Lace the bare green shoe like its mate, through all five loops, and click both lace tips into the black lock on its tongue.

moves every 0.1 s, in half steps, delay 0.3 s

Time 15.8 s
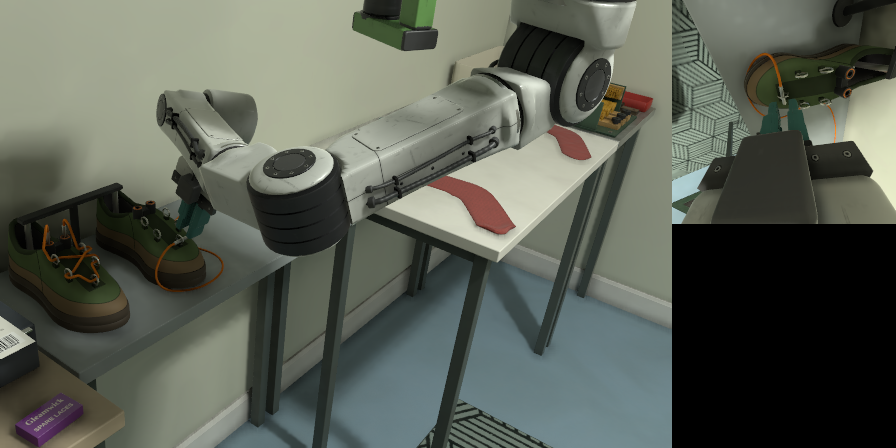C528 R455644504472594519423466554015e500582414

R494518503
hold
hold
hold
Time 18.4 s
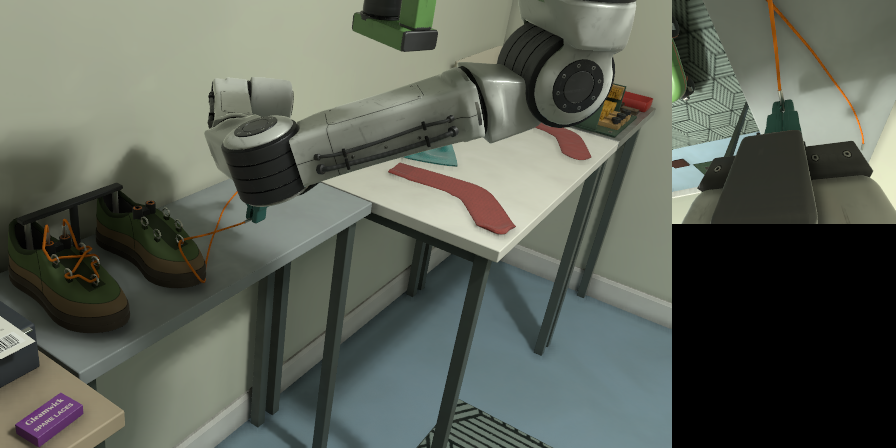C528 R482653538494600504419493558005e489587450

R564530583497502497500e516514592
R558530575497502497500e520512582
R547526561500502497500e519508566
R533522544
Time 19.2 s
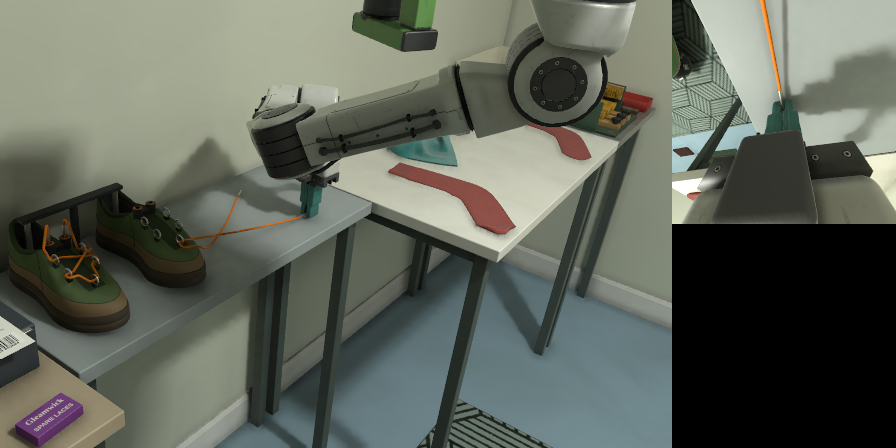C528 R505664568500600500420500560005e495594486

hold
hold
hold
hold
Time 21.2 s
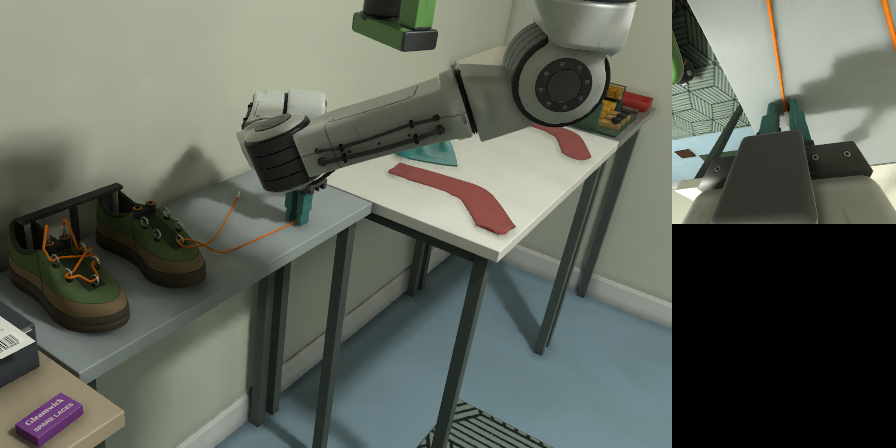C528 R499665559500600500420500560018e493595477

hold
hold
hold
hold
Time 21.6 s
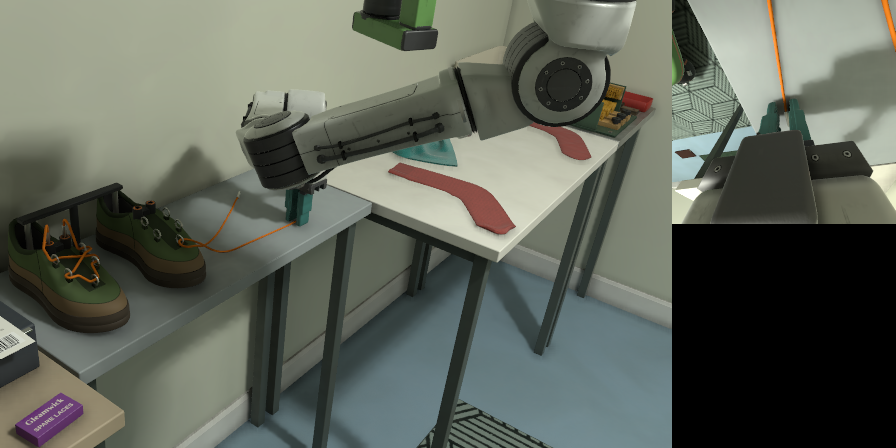C528 R499665559500600500420500560018e493594478

hold
hold
hold
hold
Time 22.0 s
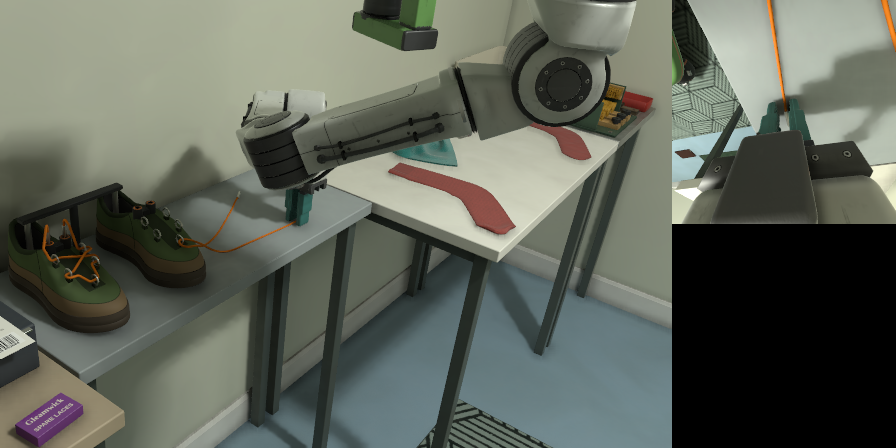C528 R499665559500600500420500560018e493594478

hold
hold
hold
hold
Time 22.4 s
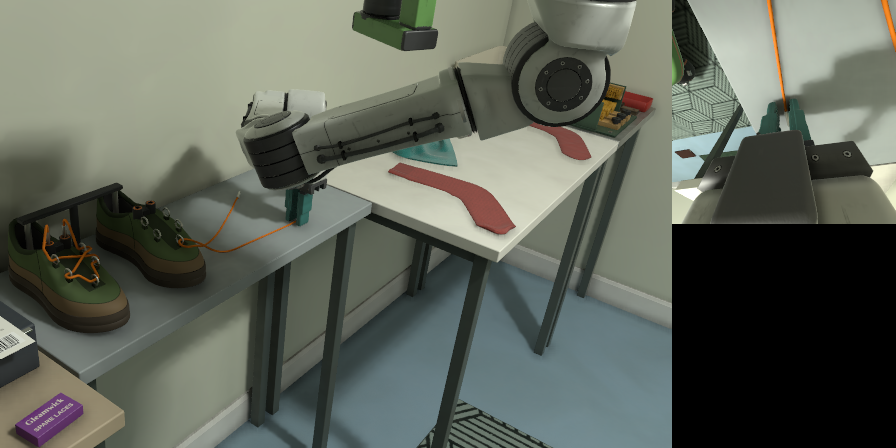C528 R499665559500600500420500560018e493594478

hold
hold
hold
hold
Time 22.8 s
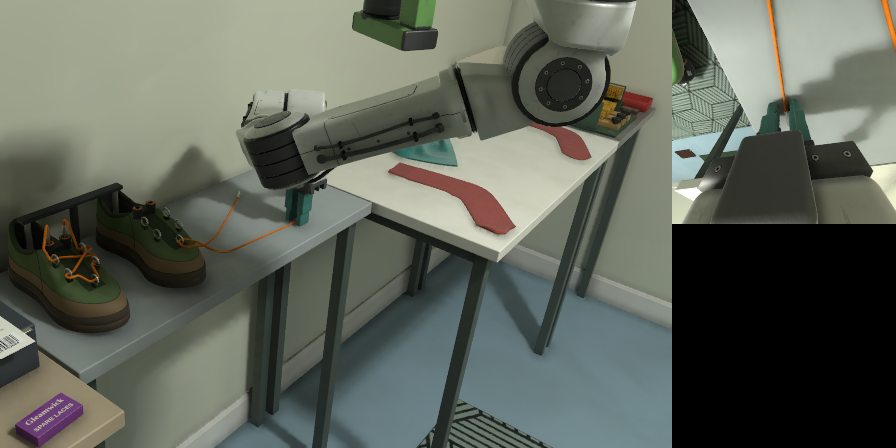C528 R499665559500600500420500560018e493594478

hold
hold
hold
hold
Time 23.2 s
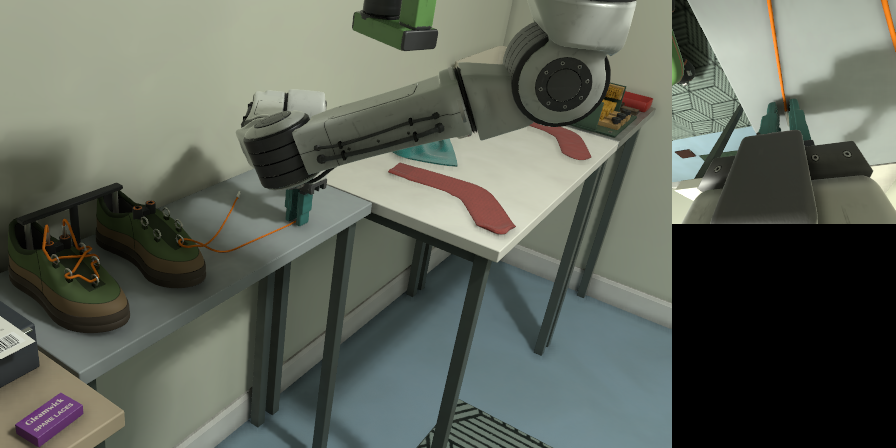C528 R499665559500600500420500560018e493594478

hold
hold
hold
hold
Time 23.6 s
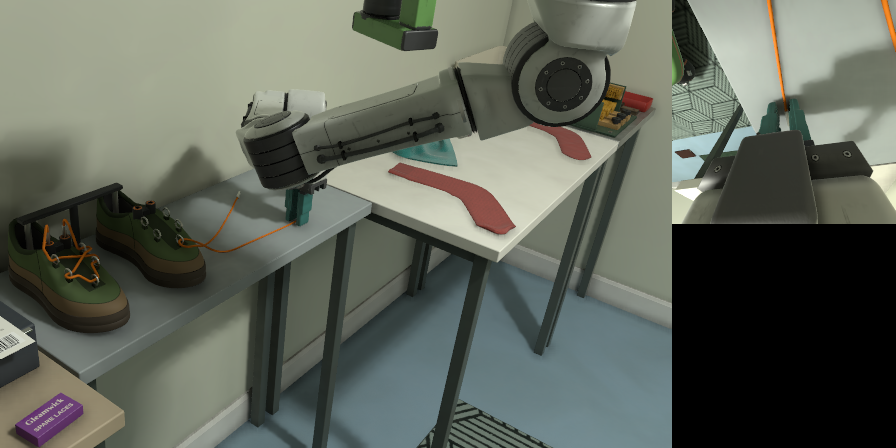C528 R499665559500600500420500560018e493594478

hold
hold
R499504499
R497506500500498500500
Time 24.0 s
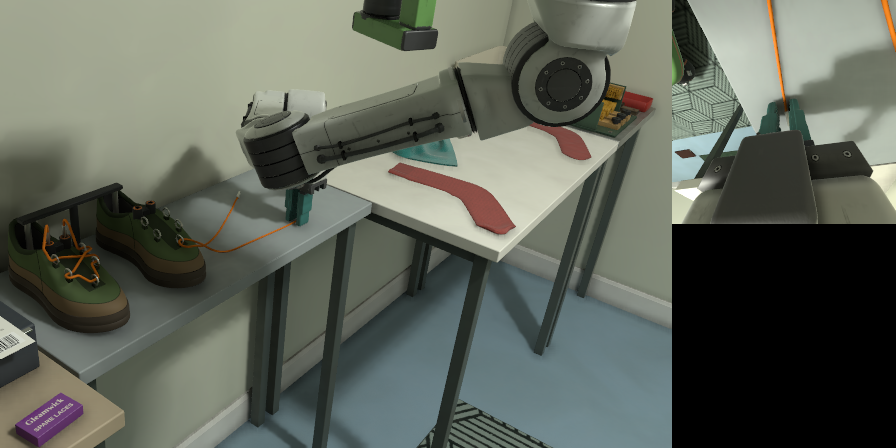C528 R499665559500600500420500560018e493594478

R496506499
R497506500500498500500
hold
hold
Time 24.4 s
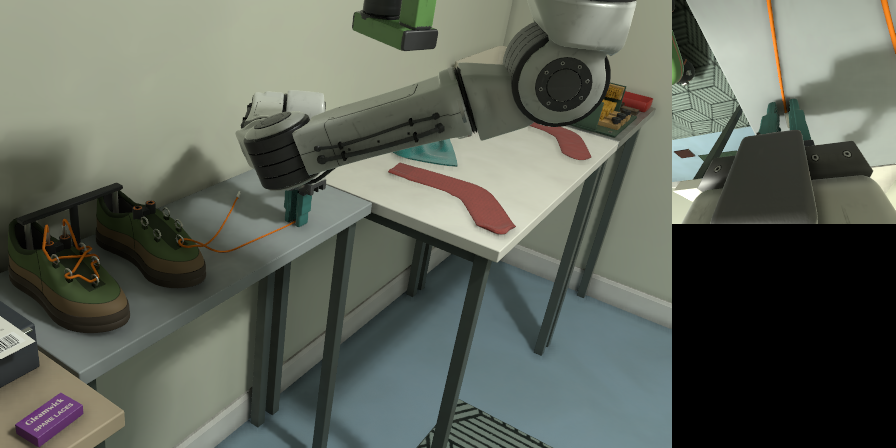C528 R498665559500600500420500560018e493594478

R500502500500500500482
hold
hold
hold
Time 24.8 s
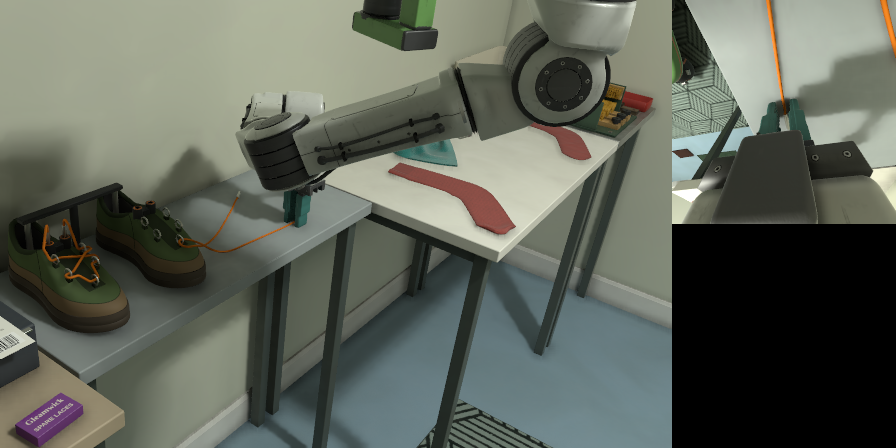C528 R498666559500600500419500559018e493594478

hold
hold
R500498500
R499488499
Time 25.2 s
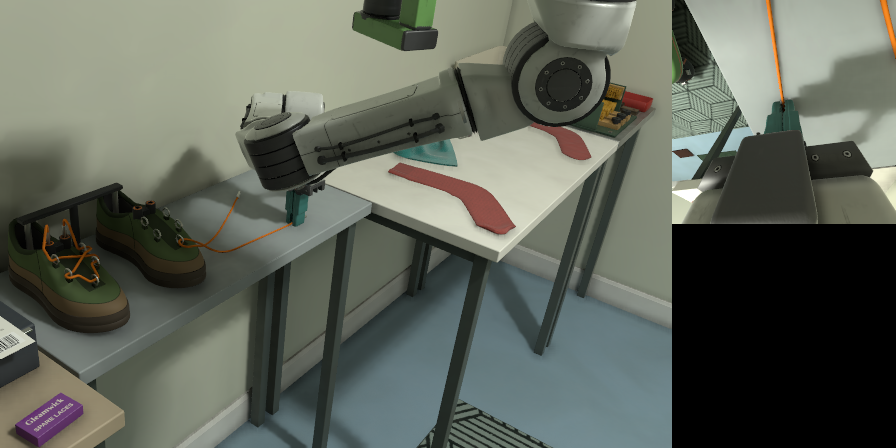C528 R498666559500600500419500559005e493594478

R487478493501500501500
R467470485503498503500
R443468472503498506500e481472462
R423472461504498507500e481470451
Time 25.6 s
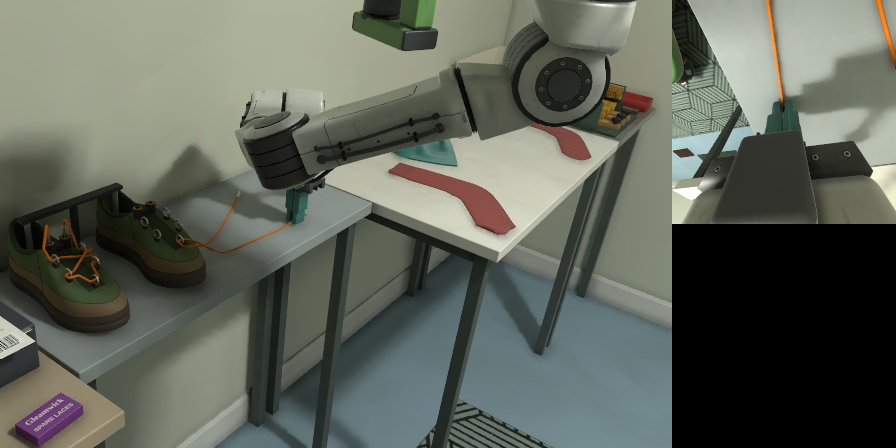C528 R498664559500600500419500559005e493594477

R413476448506498511500e483472441
R413476437503498514500e486472432
R418472427499498518500e487468431
R426468418496498521500e488460429
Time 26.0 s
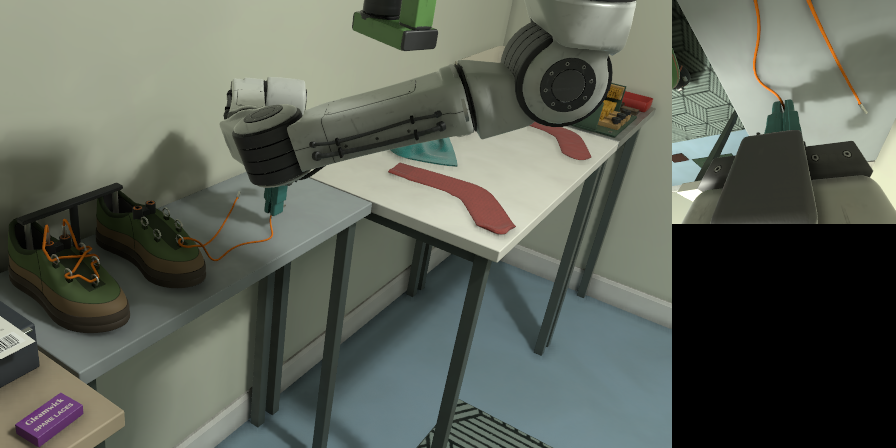C528 R485657552495600503419494558005e490590470

R433464411494498523500
R440460407493496524500
R447460406493494524500e501456422
R453458403493494527500e505452421
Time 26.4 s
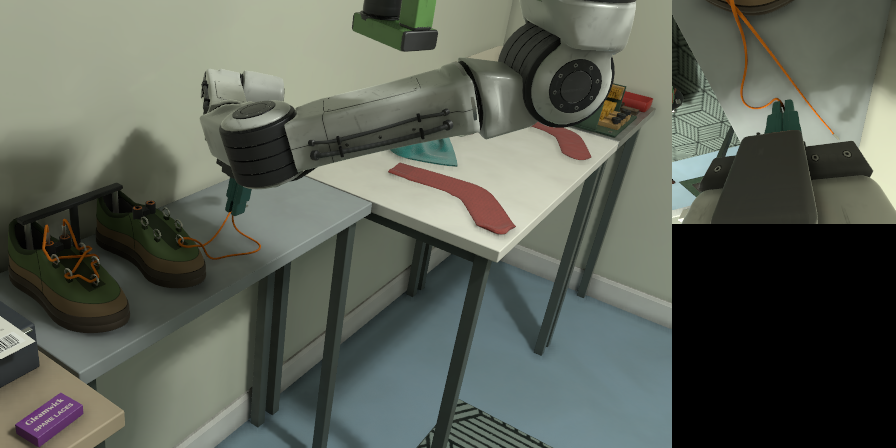C528 R468651536481598503420483557005e487584455

R456460403492494525500e510456425
R454468407490494521500e511458435
R453482422490494516500
R454496444493496510500
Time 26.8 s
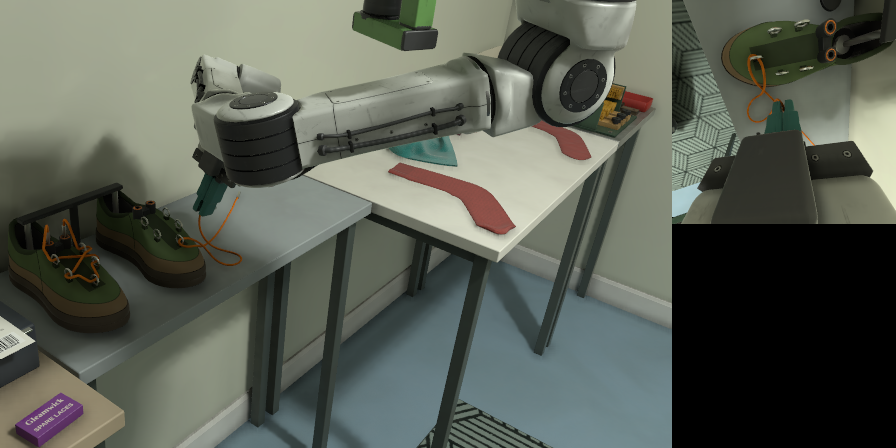C528 R456641516463593497422471555005e488575439

R464512468
R477520489
R487522501
R493518504
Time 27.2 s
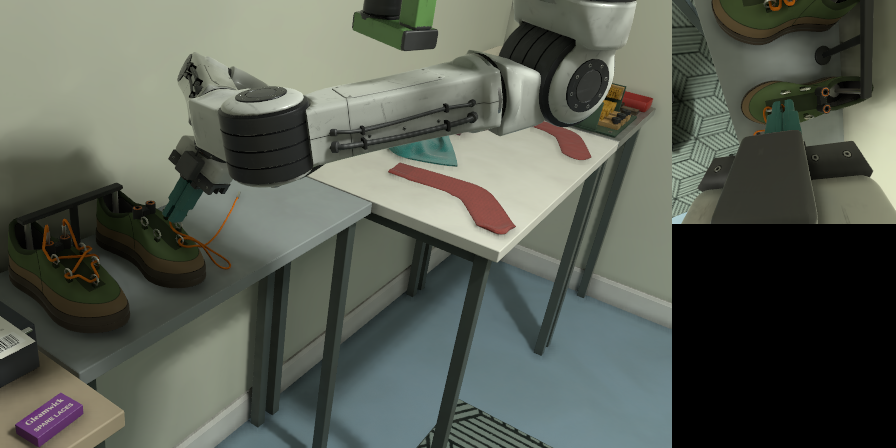C528 R447638501454589491423466554005e490570428

R499512504
hold
hold
hold
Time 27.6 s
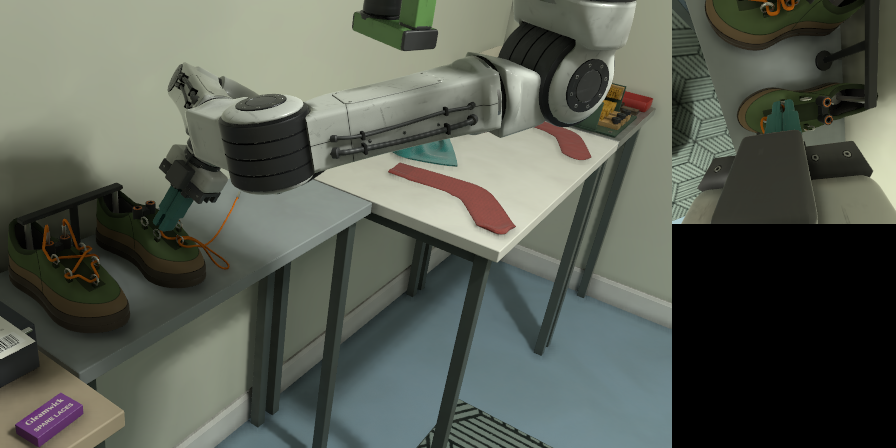C528 R444642501454588491423466554005e490572428

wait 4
R504502504
R506504508
R506508514504502499500e497494503
R506512517511504491500
R506516514523510483500
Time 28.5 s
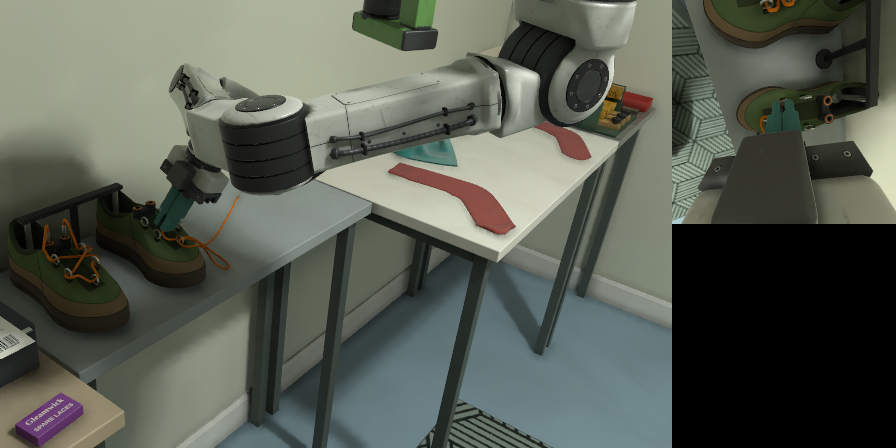C528 R445642502454588491423466554005e490573428

R503518511534514477500
R501514510532514479500
R499510507525512483510
R500506503514506491500
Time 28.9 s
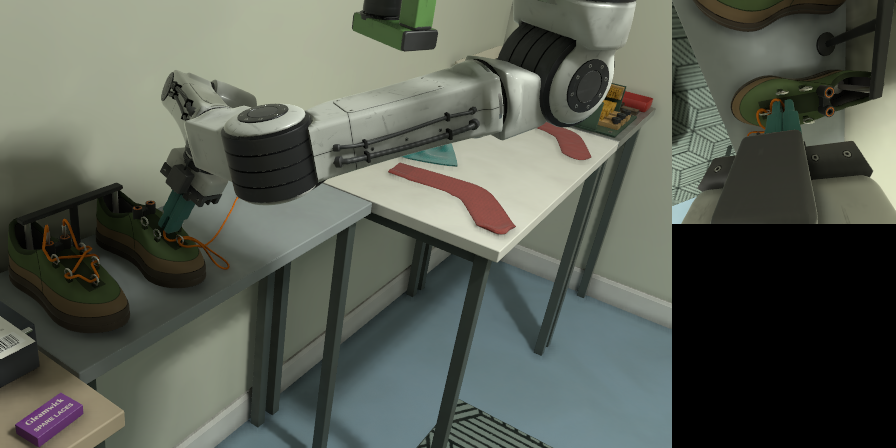C528 R446645505462592503423466554005e491575427

hold
R501502501
hold
R500502500
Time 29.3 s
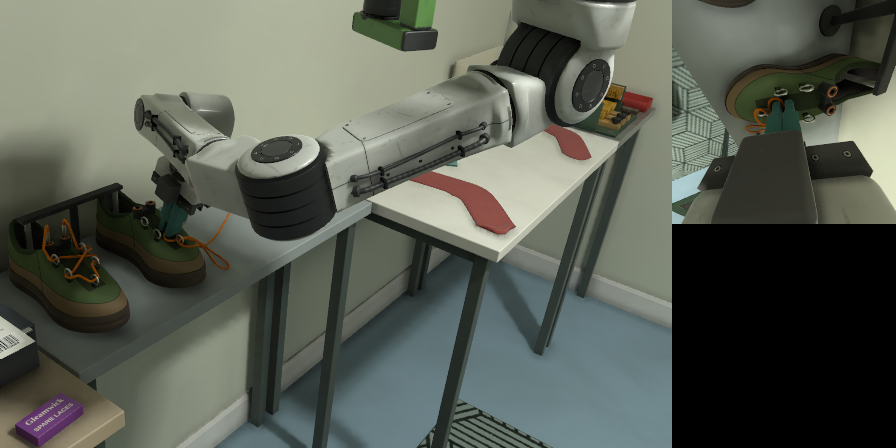C528 R446646506472594520423466554005e497581420

hold
R503492497
R506484494
R507478496e499480490
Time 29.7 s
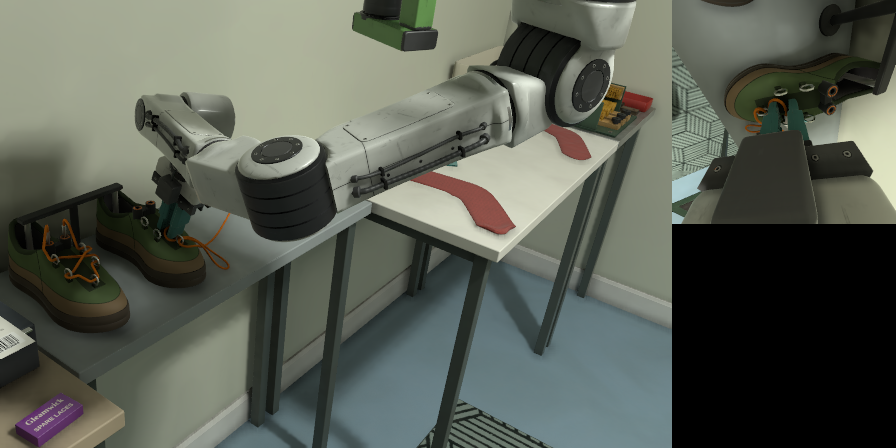C528 R446646506472594520423466554015e497581420

R511478500e496476493
R517484514
R524494530
R527502538
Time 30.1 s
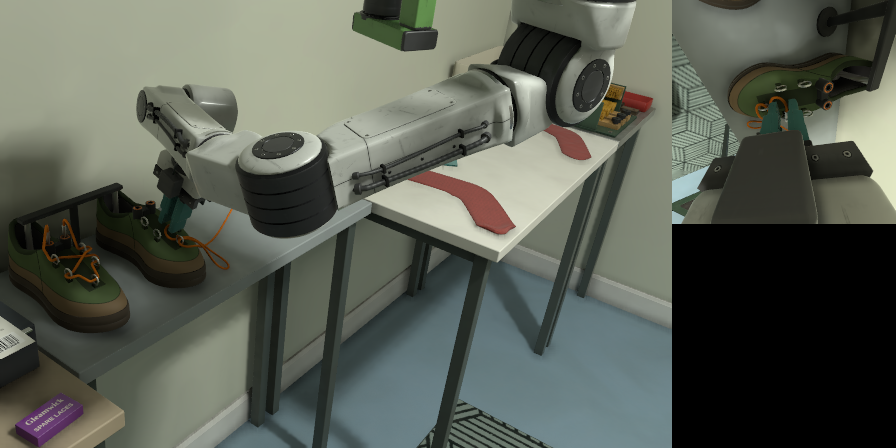C528 R447642506472594520423466554015e497580419

R523506534
R510516524
R499526513
R493530507e499506507
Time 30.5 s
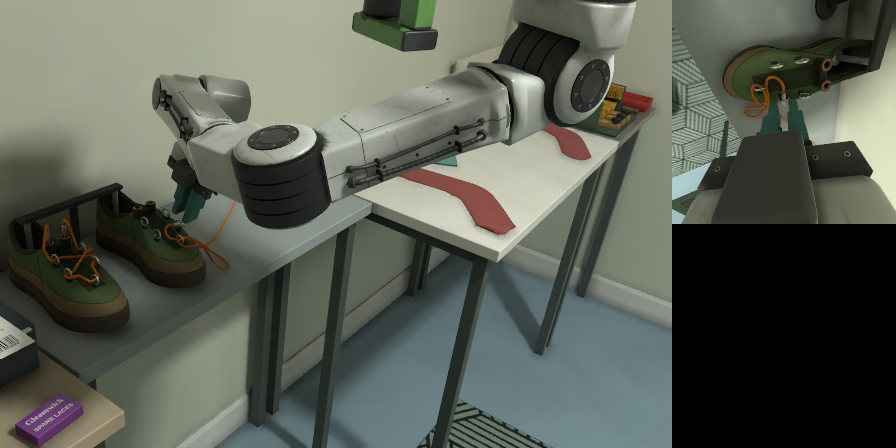C528 R452641512472594520423466554015e495578421

R493526504e499502504
hold
R499506499
hold
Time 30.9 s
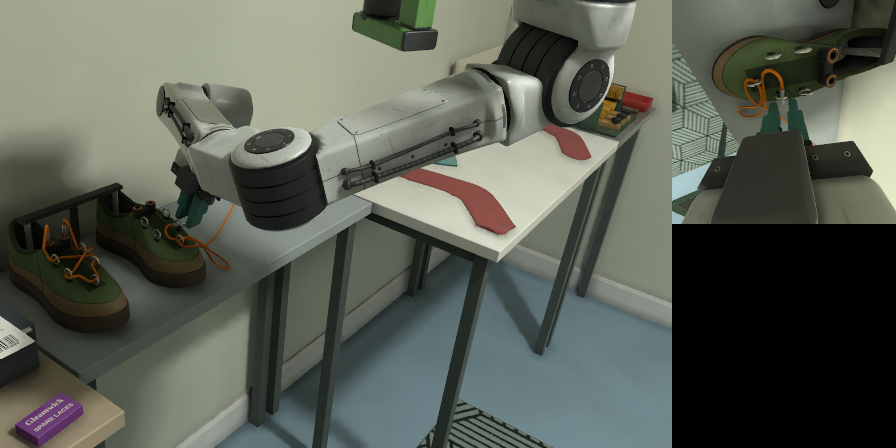C528 R452646514472594519423466554015e494581425

R500502500
R500502500500500500485
hold
hold
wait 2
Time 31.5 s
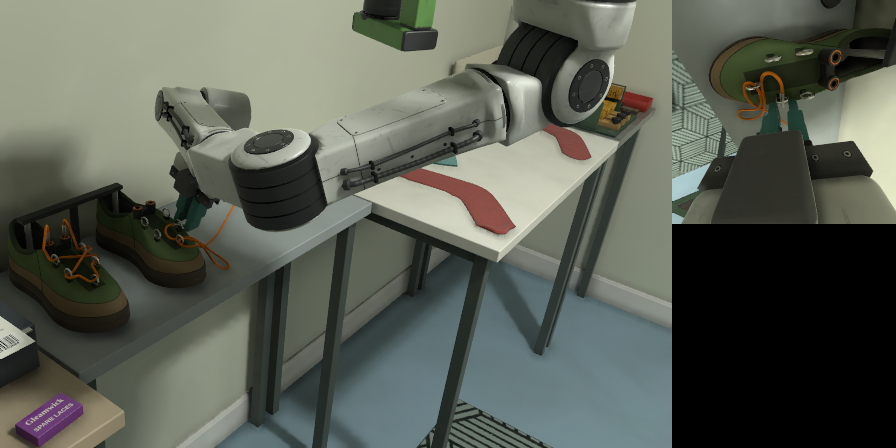C528 R451647514472594519423466554015e494581425

hold
R501500501
R506500506
R510498513
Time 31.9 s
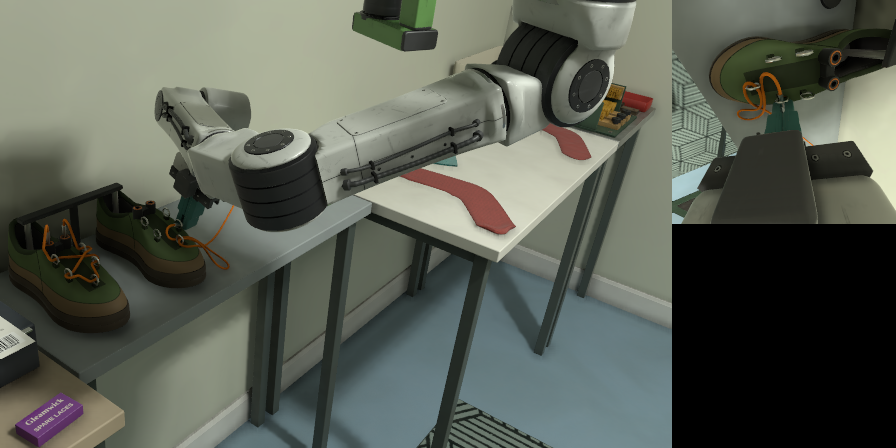C528 R451647514472594520423466554005e494581425

R521500527500502497500
R537500542499504490500
R555506561497506477500e479500555
R567514572496508467500e476504572
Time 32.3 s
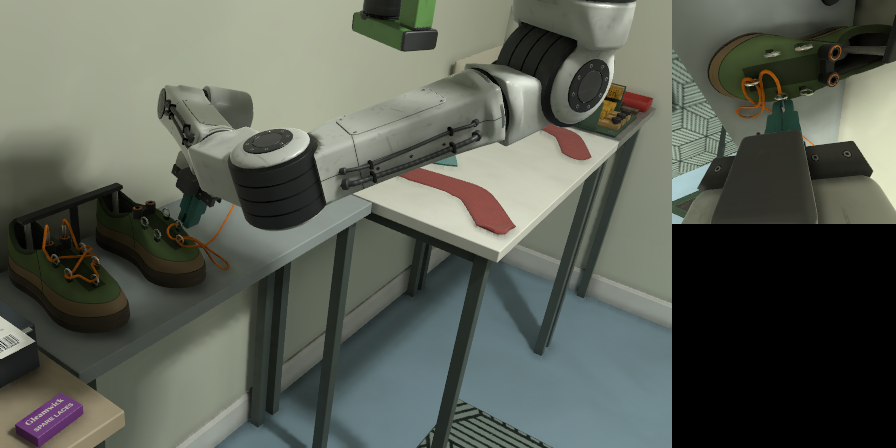C528 R452646516472594519423466554005e494581426

R573524580496508465500e481514582
R574528582498508467500e489524582
R574532582500506475500e496526575
R574536582503504480500e502530569
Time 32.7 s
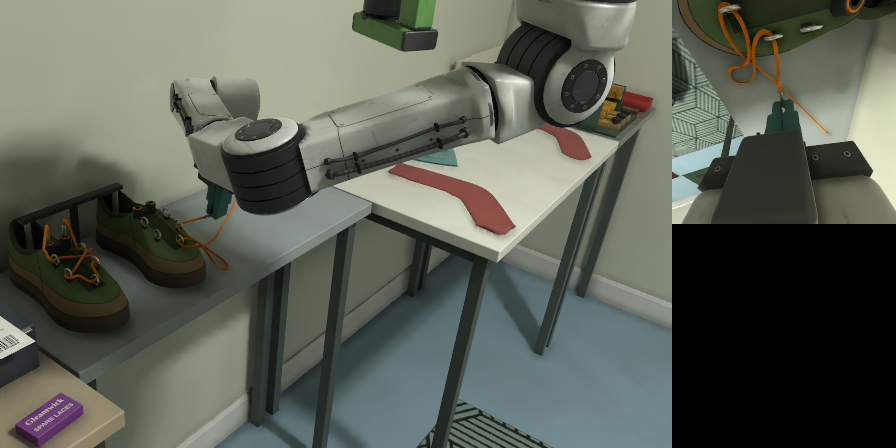C528 R465648529490598518421481558005e490583437

R571538579506504486500e506532565
R568538576507504487500e510532561
R563536573506502489500e512528559
R555534566504502490500e513524555
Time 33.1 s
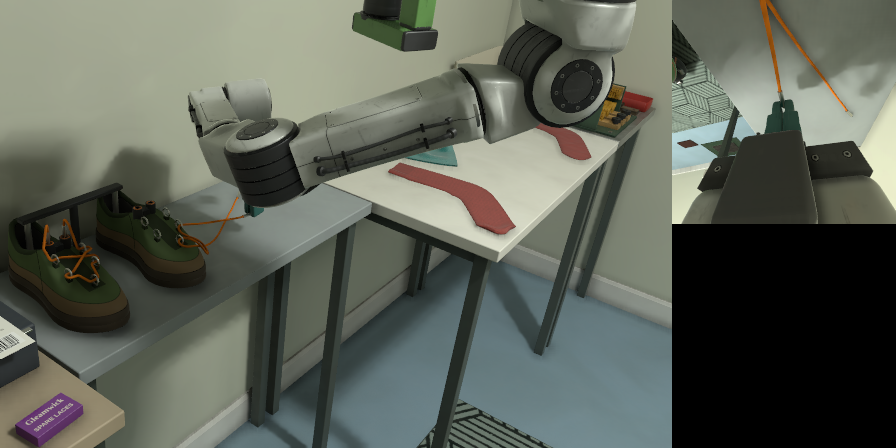C528 R480655546508598518421496562005e489589453

R543528548
R527522532503500497500
R514516517501500499500
R506510508500500500513
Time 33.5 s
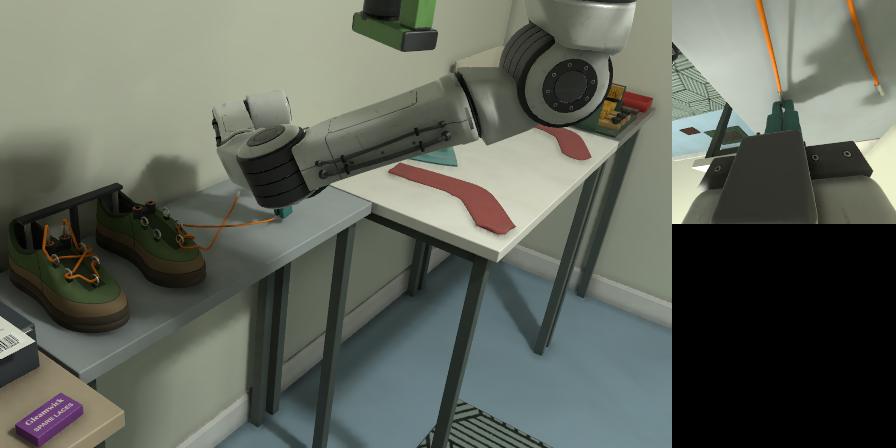C528 R493662561517596521422500563005e492595466

R504504504
hold
hold
hold
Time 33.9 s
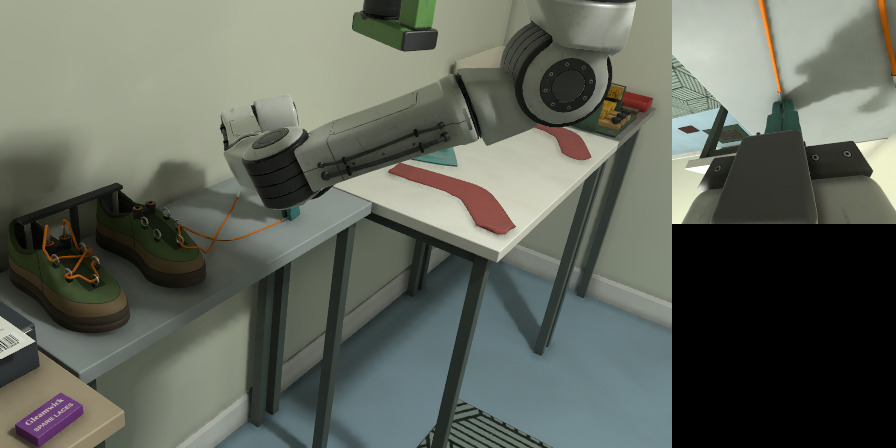C528 R496664564517596521422500563005e494598470

hold
R499502499
R496502496497500503500
R493502490493500504500
R486502483487500510500
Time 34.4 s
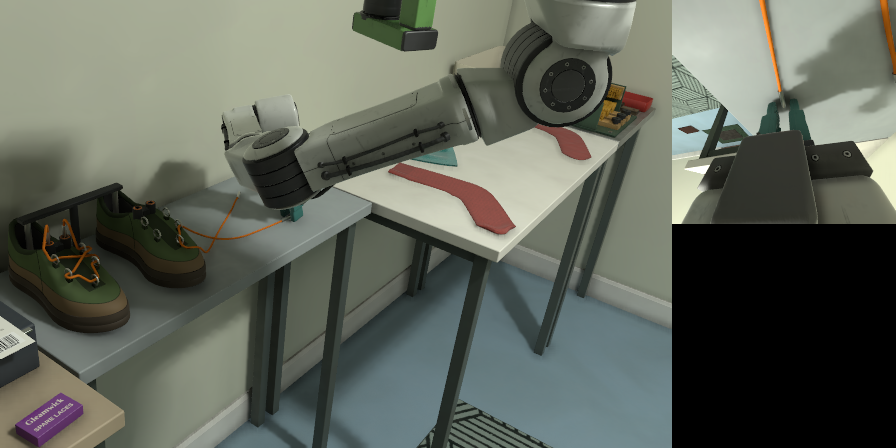C528 R496664565517596521422500563018e494598471

R479502473482500516500
R476502470479500518500
R476502470477500517500e486464517
R483502477483500511500e489470514
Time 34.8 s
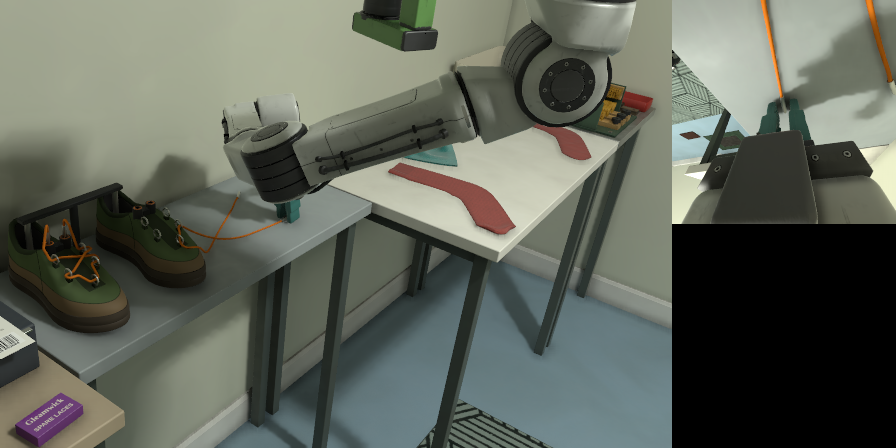C528 R494665562512598515422500563018e493596471

R489502486490500507500
R496502493496500504500
hold
hold
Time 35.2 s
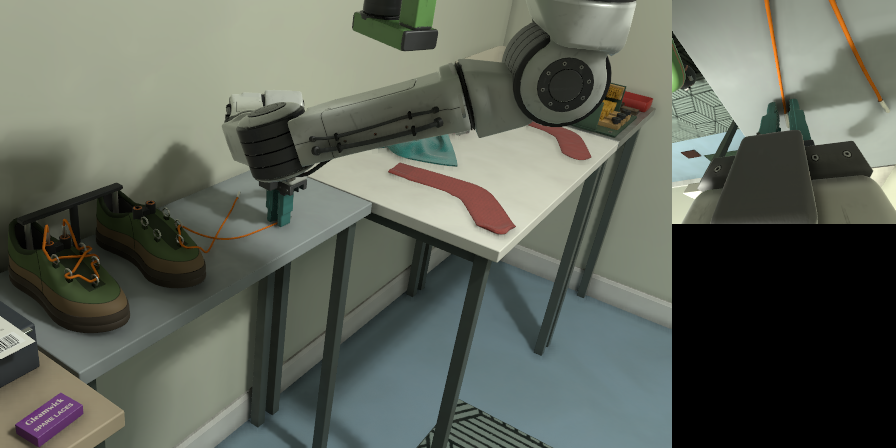C528 R490665556501600501422500563018e491590475

hold
R501504504
R503506506500498500500
R506506506
R506506506500498500482
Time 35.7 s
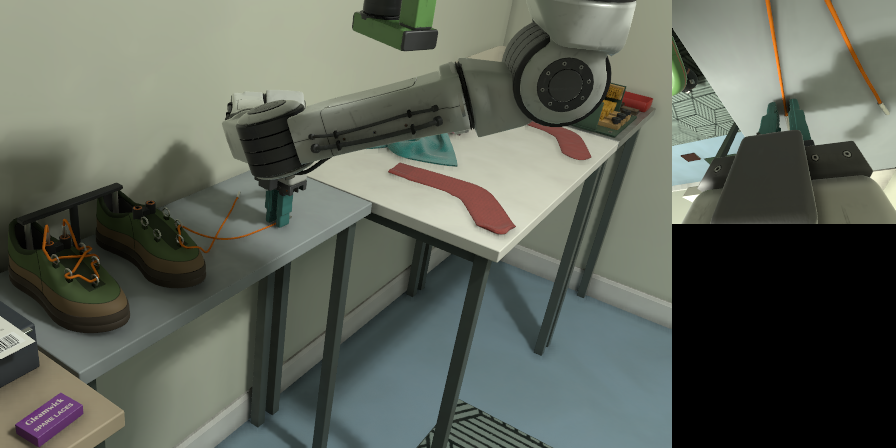C528 R489665556500600500422500563018e490589475

hold
hold
hold
hold
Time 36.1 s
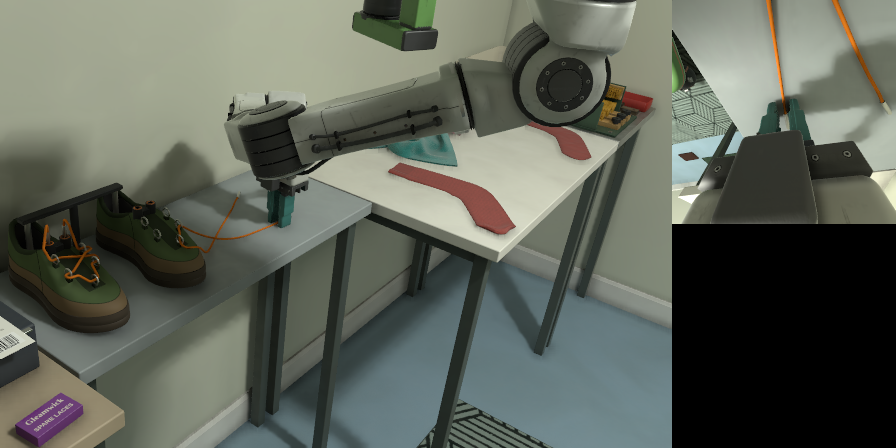C528 R490666557500600500421500562018e491590476

hold
hold
hold
hold
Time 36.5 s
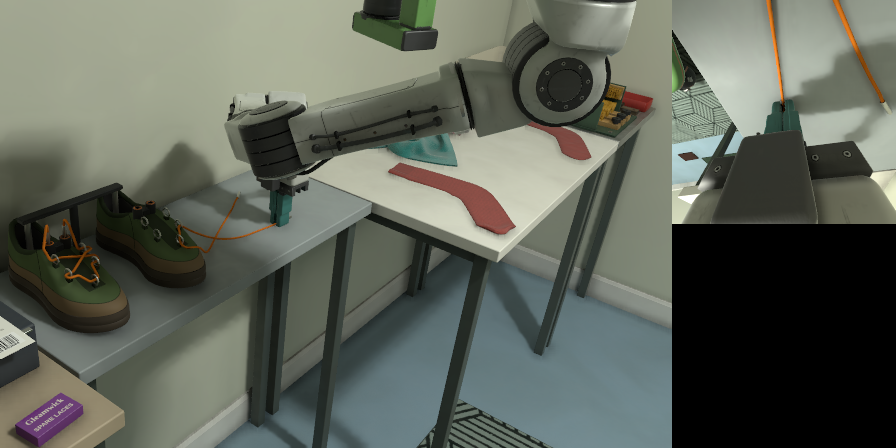C528 R490666557500600500421500562006e491590476

R500494500
R499482499500504500500
R497466494501520501500
R494456489500538503500
R491454480500560503500e480456477
R487458476501578504500e480452472
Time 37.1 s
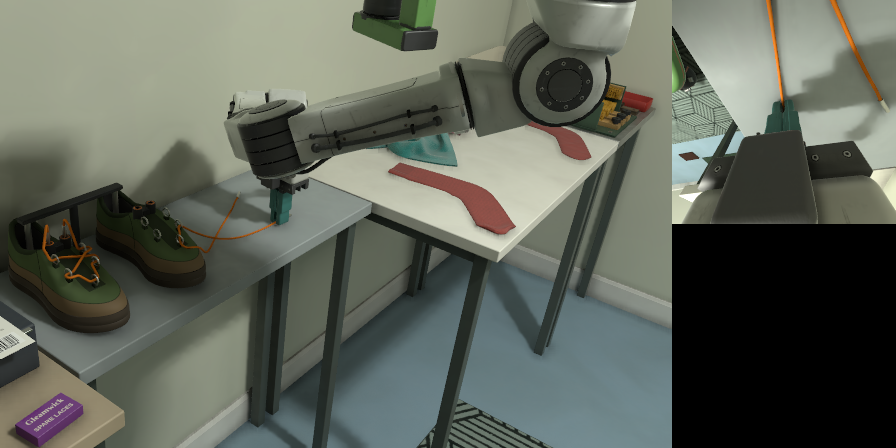C528 R490664557500600500422500563005e490589476

R486460472500588506500e483456466
R486460472500590506500e484456468
R486460472499590507500e486454466
R486458472499590507500e487450465
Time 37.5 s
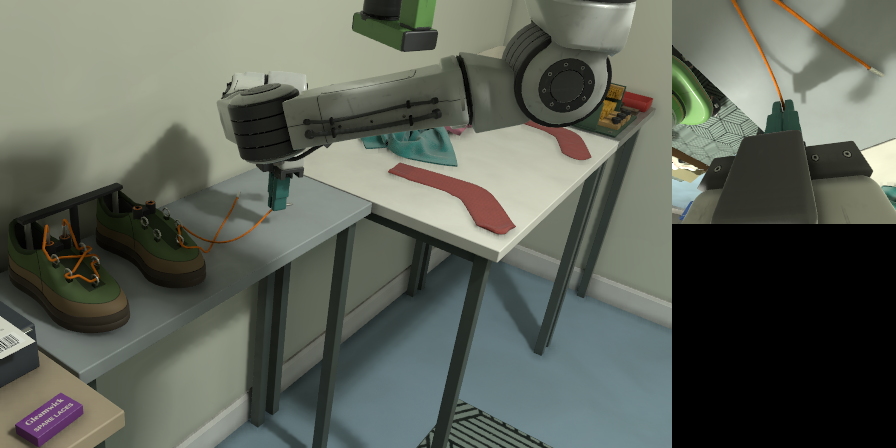C528 R488654553498600502454497589005e487581471

R486462472499590510500
R481468470499590513500
R477476469500588517500
R473482468500588520500
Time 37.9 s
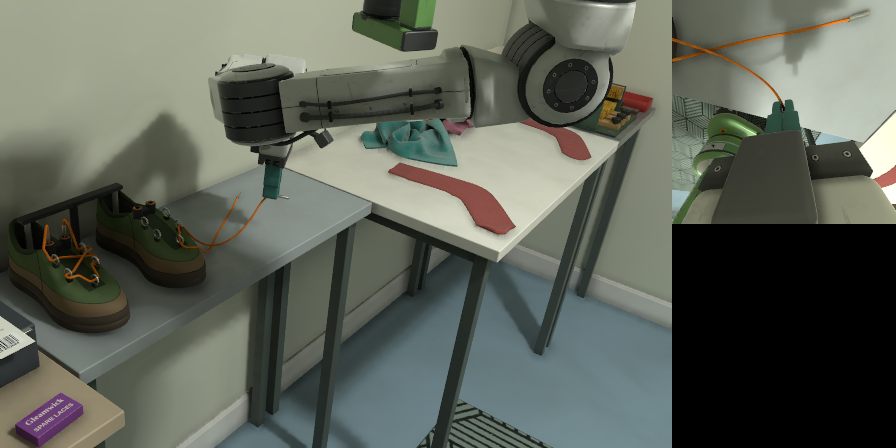C528 R485645548494600504518497598005e484573464

R470486468502588521500e505494435
R469488466504590521500e510496428
R469490466504590521500e515508425
R469488466502588521500e517506429
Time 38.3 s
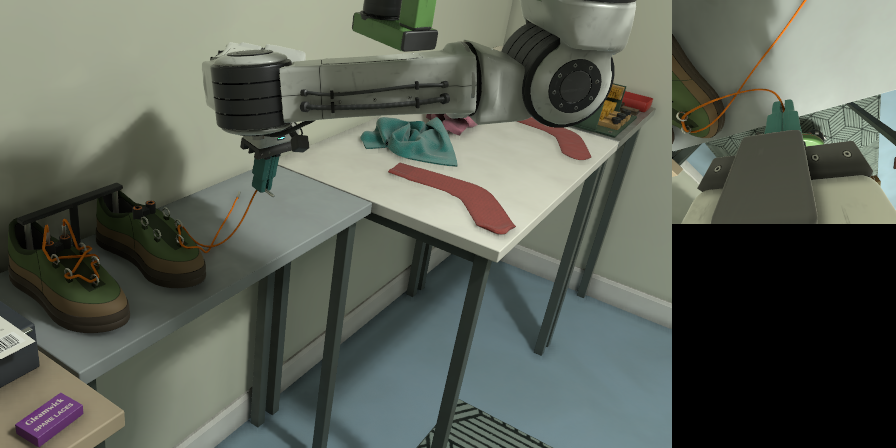C528 R480639541487599510574503567005e483566454

R469488466503586520500e518498433
R464488465502584518500
R456490459504578516500
R446492455507568513500
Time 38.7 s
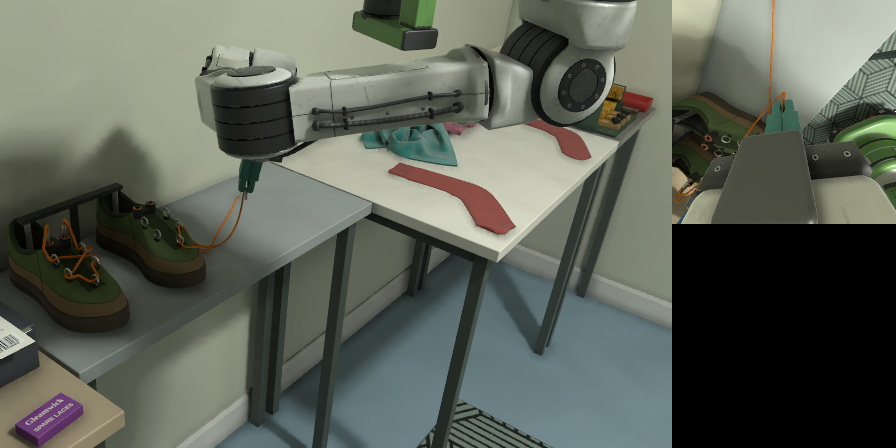C528 R474636534483596523598515509005e486568439

R438492449510560510500
R433496448510554507500
R438502449507544507500e518518470
R446510452503536506500e508514489
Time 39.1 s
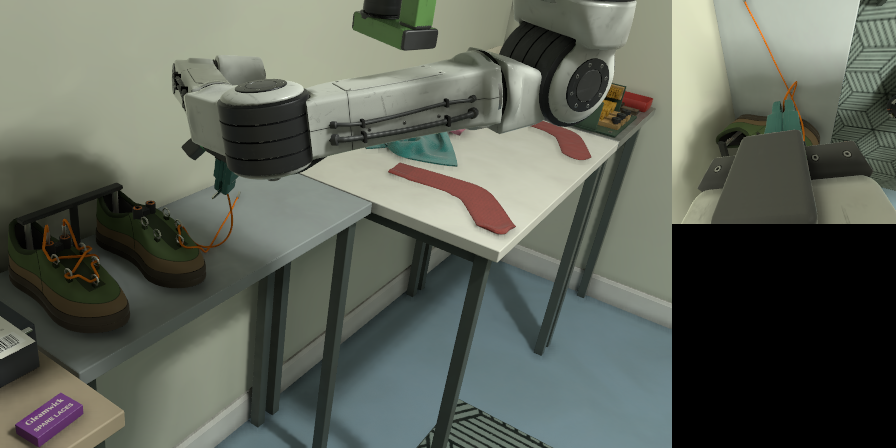C528 R464634526489593534586527456005e491568426

R456516462499528504500e504506496
R465524470497518503500
R476528482497510503500
R483528492499506501500
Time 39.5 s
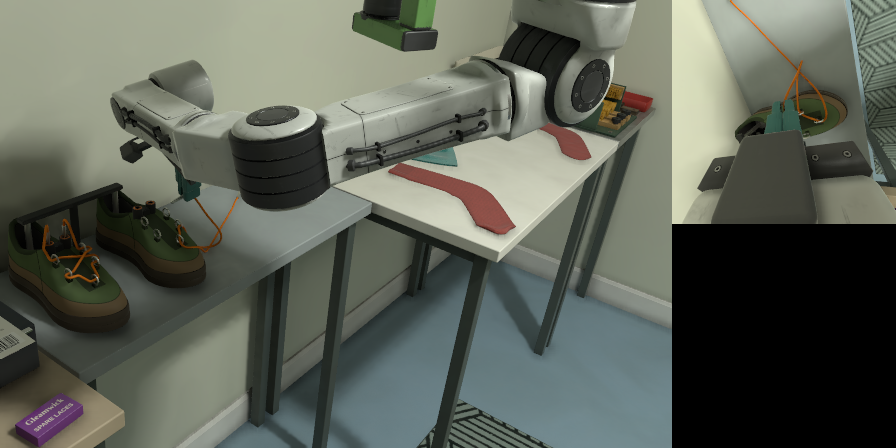C528 R451633515497591542566533432005e494573420

R490520499
R496514501
hold
R500504500
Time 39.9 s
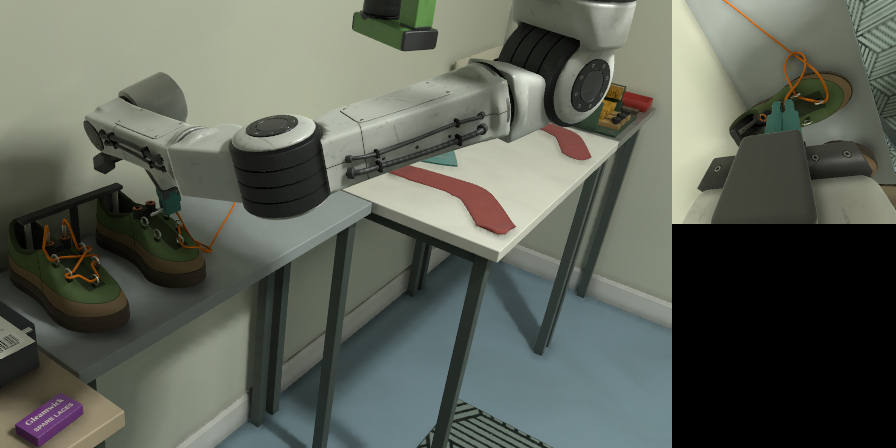C528 R445639511500591541558533426005e494576421

hold
hold
R494502497
R491504494499498501500
R487506493497494506500
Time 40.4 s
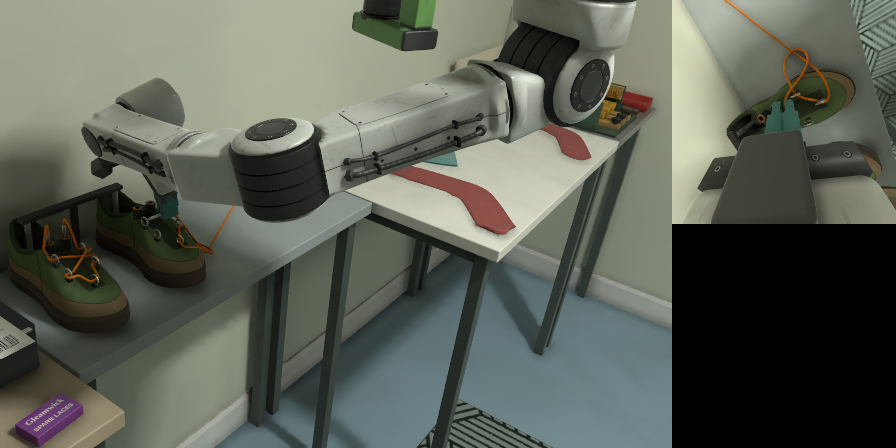C528 R445640511500591540558533426005e494577422

R484510493492488511500
R483512494483476520500
R486512497479468524500e483446509
R489510500480470523500e479448521
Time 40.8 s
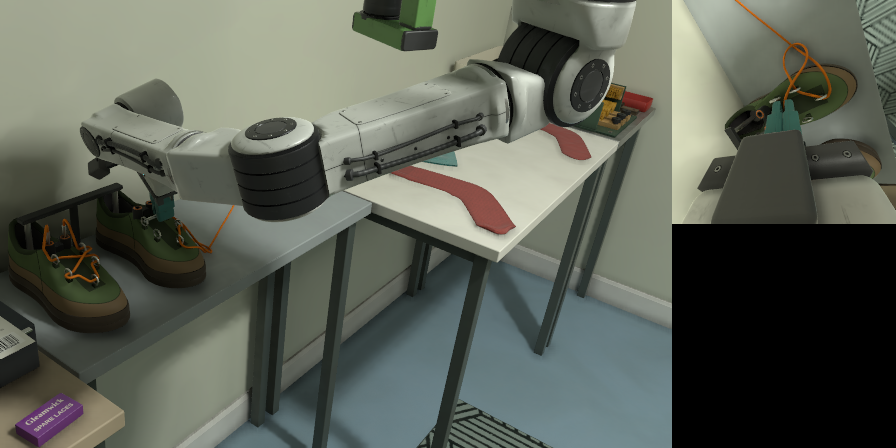C528 R442641510496592539560533427005e494577422

R492508500483476517510e482462524
R494506500490486510500e489480517
hold
hold
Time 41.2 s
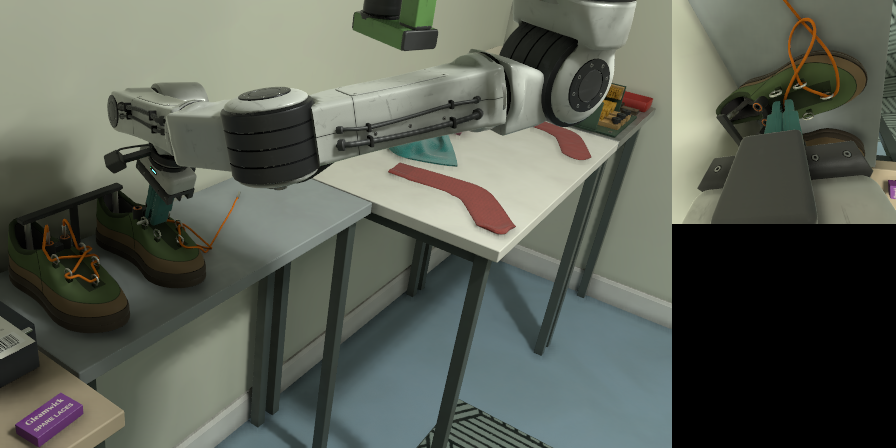C528 R439643509475594523568534435005e491569424

hold
hold
R501500499501498499500
R503492500504488496500
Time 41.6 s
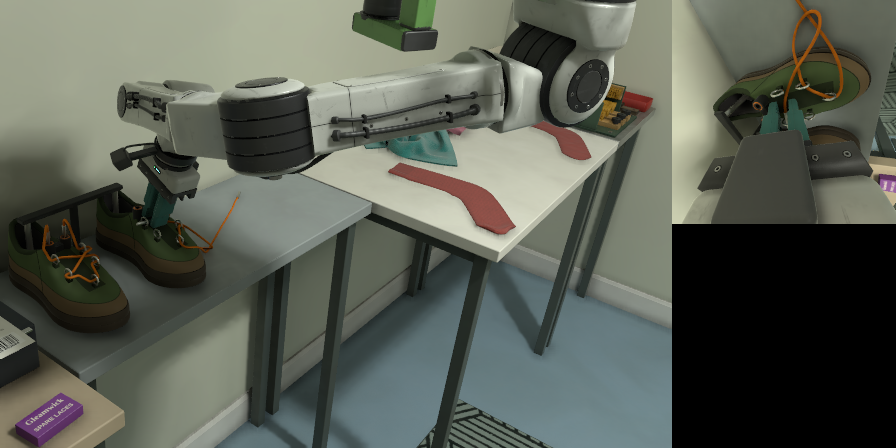C528 R439643509472594519570534437015e490566426

R504484499507480496500e504498490
R506478497506484497500e506504489
R504478490e508504483
R493484479e507500484
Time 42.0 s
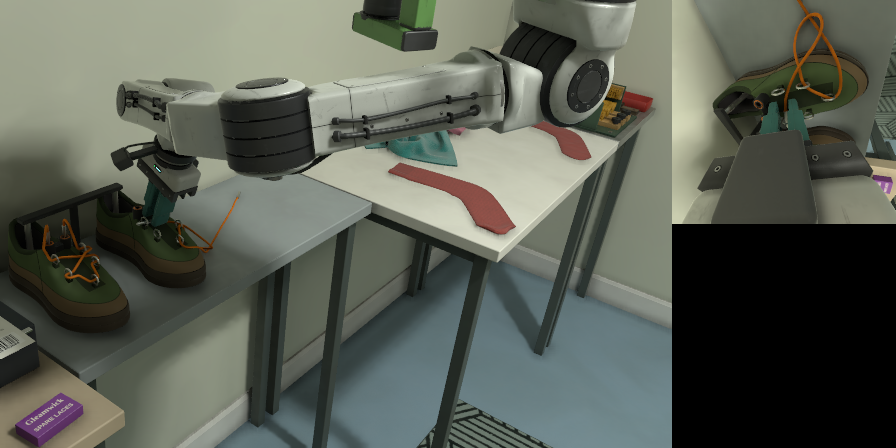C528 R439642509472594520574534442015e490567426

R481492468
R474500463
R474506469
R482518482
